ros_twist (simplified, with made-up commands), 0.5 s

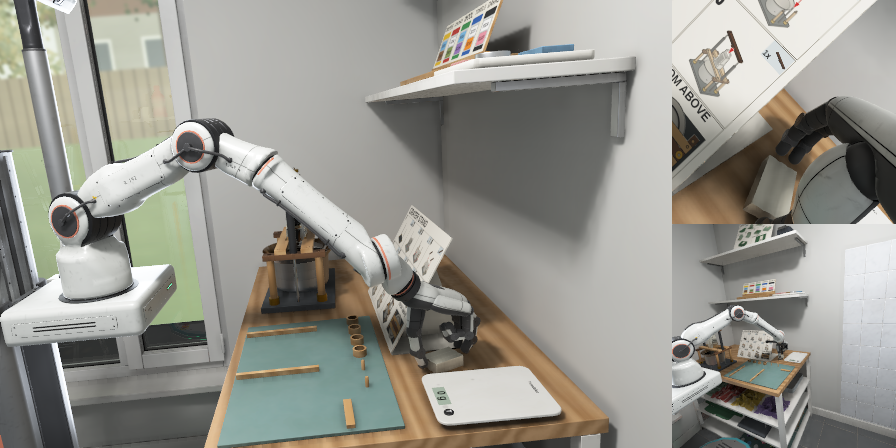R 825 -145 35, 9 5 -99, 92 38 11, 82, tips 21 15 176, 34 118 178, 9 118 178, -14 57 94, -30 56 84. Base. Camera 589 -1141 554, 3 98 -21, 100 -5 -8

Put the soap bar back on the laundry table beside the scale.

twist: {linear: {x: 0.001, y: 0.001, z: 0.059}, angular: {x: 0.00, y: 0.00, z: 0.00}}
gripper: {position: 0.082}
thumb: {thumb_x: 0.000, thumb_y: 0.000, thumb_z: 0.000}
index: {index_x: 0.000, index_y: 0.000, index_z: 0.000}
middle: {middle_x: 0.000, middle_y: 0.000, middle_z: 0.000}
ring: {ring_x: 0.000, ring_y: 0.000, ring_z: 0.000}
little: {little_x: 0.000, little_y: 0.000, little_z: 0.000}
cmd_vel: {linear: {x: 0.000, y: 0.000}, angular: {z: 0.000}}
